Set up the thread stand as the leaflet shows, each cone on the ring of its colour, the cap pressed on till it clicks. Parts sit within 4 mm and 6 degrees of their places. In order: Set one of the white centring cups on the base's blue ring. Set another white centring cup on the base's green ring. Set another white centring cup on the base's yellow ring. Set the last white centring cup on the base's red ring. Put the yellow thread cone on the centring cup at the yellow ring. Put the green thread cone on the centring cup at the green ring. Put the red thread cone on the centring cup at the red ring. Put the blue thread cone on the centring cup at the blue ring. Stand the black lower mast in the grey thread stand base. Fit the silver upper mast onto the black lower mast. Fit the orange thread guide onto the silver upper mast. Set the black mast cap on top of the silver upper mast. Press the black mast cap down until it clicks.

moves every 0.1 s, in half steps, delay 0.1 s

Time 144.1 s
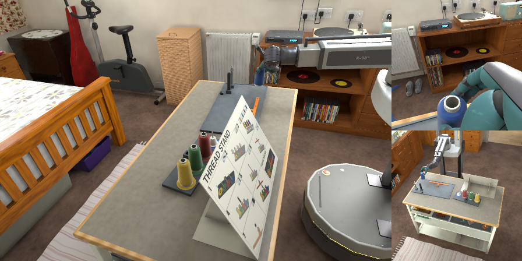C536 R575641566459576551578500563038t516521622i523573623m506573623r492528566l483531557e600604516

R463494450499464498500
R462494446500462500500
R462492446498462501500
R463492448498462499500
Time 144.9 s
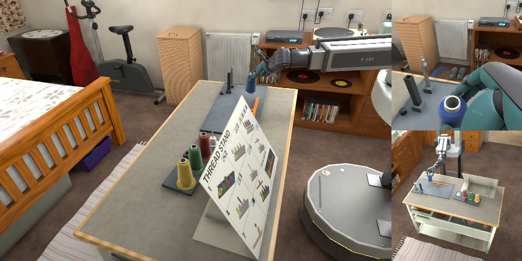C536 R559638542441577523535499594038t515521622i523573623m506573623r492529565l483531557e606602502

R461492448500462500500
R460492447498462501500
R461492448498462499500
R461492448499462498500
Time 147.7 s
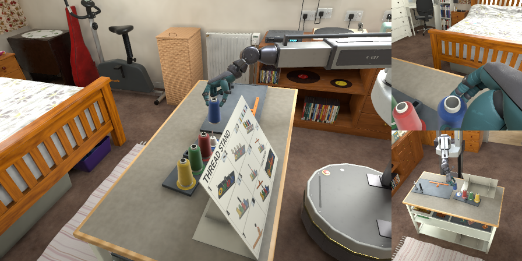C536 R508629469481580443404498529038t515521622i523573623m506573623r492529565l483531557e570593493

R490506470
R487508460
R489506461
R492504471
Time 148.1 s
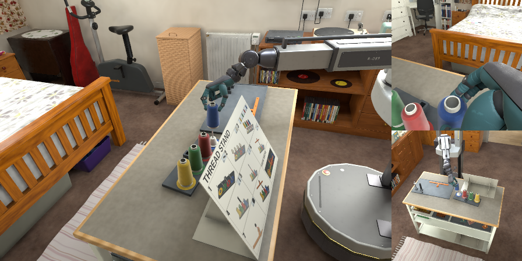C536 R506631462481580443404498529038t515521622i523573623m506573623r492529565l483531557e568594488

R495502481501500498500
R497506490
R498514501500500500500
R499530504
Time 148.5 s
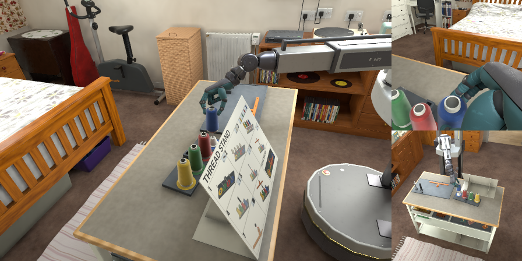C536 R505633458482581444404499529038t515521622i523573623m506573623r492529565l483531557e566595484

R501544502
R501550502
R501550502
R499544504
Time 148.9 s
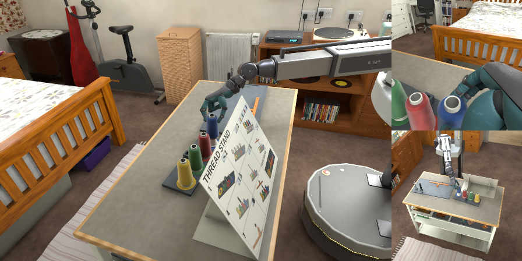C536 R505642458482581444404499529038t515521622i523573623m506573623r492529565l483531557e567602484

R499536502
R499524502
R501516502t500516496i500495499m500488496
Rt500505499i500498500m500496499
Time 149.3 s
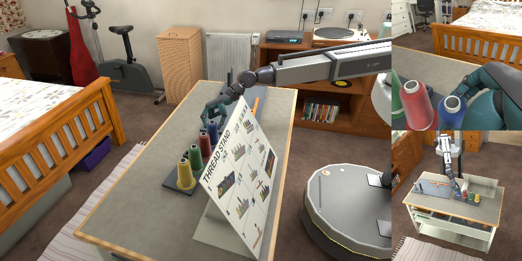C536 R505649458482581444404499529038t515521622i523573623m506574623r492529565l483531557e566609484

R501502502t500499500i500501500m500501500r500500501
Rr500500501
Ri500501500m500501500r500500499
Rt500499500i500501500m500501500r500500499
Rt500497500i500503500m500503500
Rt500494500i500507500m500507500r500500503l500500502
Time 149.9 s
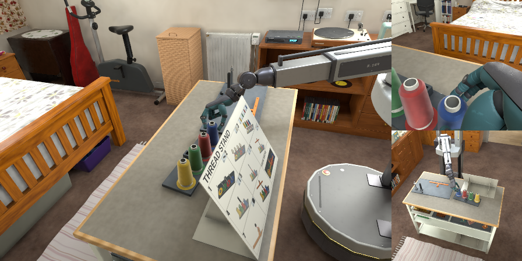C536 R505650458482581444404499529043t515518622i524576623m506577623r492529565l483531557e566610484

Rt500495500i500506500m500506499r499501507l500500505
Rt500497500i500503500m500503499r499501505l500501510
Rl500501506
Rm500499500r500501503
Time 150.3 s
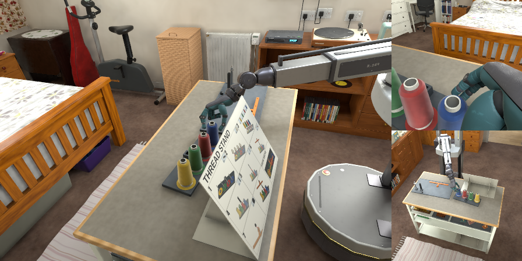C536 R505650458482581444404499529053t515514622i524581623m506582623r492530571l483531563e566610484

Rr500501503l500500502
Rr500501503l500501503
Rr500501503
Rr500501503l500501502
Rl500501502
Rl500500504
R501498502
Rl500500502
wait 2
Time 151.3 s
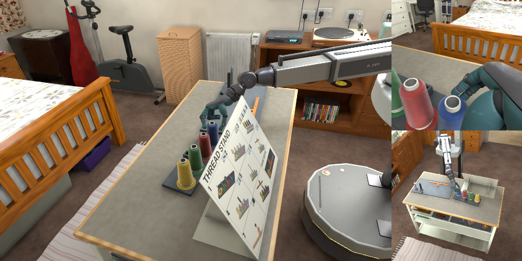C536 R505650458482581444404499529052t515514622i524581623m506581623r492532578l482532570e566610484

R504480515
R511460532500502500500t500501500i500497500m500498500
R518450549500506500500t500504500i500494500m500495500
R520448559499510502500t500508500i500494500m500492500
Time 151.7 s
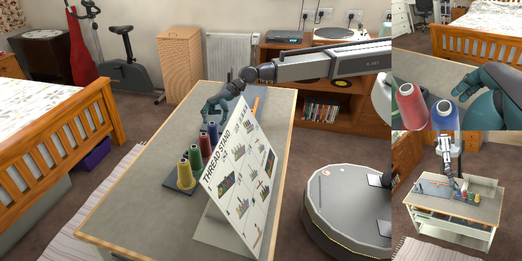C536 R507644462481581444405499530051t515514622i524580623m506580623r492532578l482532570e568606486

R528466571497522503500t500510500i500495500m500495500
R534486578497532503500i500496500m500495500
R537496581497536503500i500496500m500496500
R537496581499536504500t500499500i500496500
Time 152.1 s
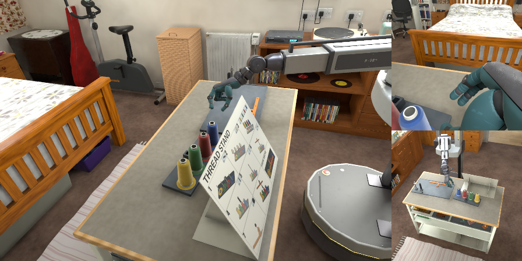C536 R513638478469579447412497547035t515524622i524573623m506573623r492532578l482532570e577601494

R535498582499536504500t500501500
R535498582497538505500t500504499i500499500m500498500
R534498580497538505500t500501500m500499500
R536498579499538504500t500503500i500499500m500498500
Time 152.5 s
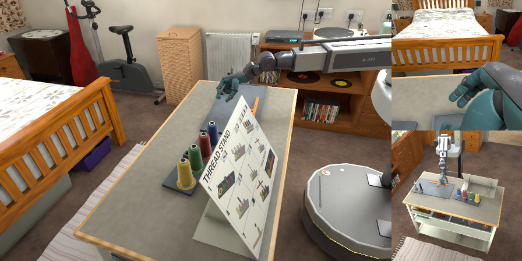C536 R521637498451576457430495572029t515526621i524570623m506569623r492532578l482532570e591602500

R535496582497538505500t499499500i500500501m500501500
R534496580497538503500i500500501m500501500
R534498580499538502500t500499500i500501500
R532498580499538504500
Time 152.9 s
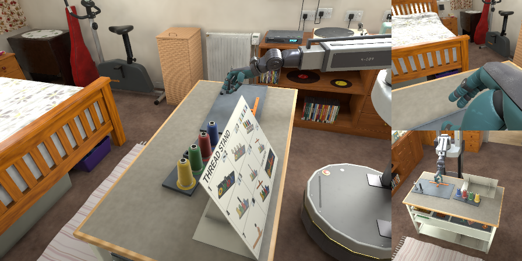C536 R527636513440574469450495586030t515525622i524570624m506570623r492532578l482532570e597602504

R532498580497538505500i500500499
R532498580497538505500
R532498580499538504500
R532498578499538502500
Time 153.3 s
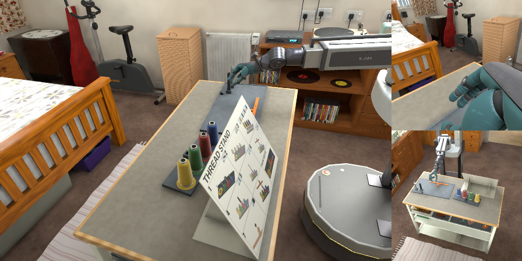C536 R534635531431571486476496597030t515525622i523570623m506570623r492532578l482532570e602602508

R532498578497538503500
R532496580497538505500
R532496580499538504500
R530498579499538504500
